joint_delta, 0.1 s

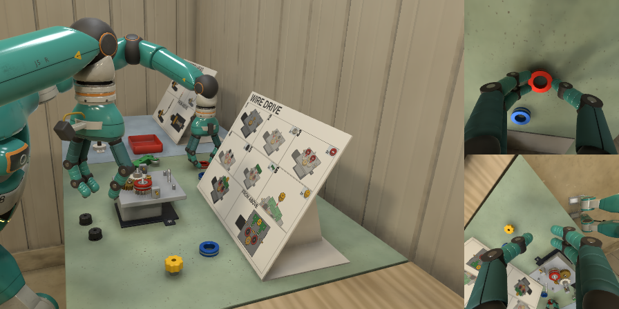R joints 115 71 -62 109 107 -103 -103, 462 -185 167, -1 -1 -100, -98 18 0, 28, tips 0 -23 146, 12 22 147, -12 22 147. L joints 121 84 -106 93 -74 73 67, 533 372 18, -1 1 -100, 79 61 0, 30, tips 0 24 146, 12 -24 147, -12 -23 147. Torso joints 391. Base. Camera 740 -748 444, -10 94 -33, 99 12 4

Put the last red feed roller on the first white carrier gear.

R500500500500500500500501t500499500i500500500m500501500 L509504505502503513502485t500488496i500511497m500509498 B500500500
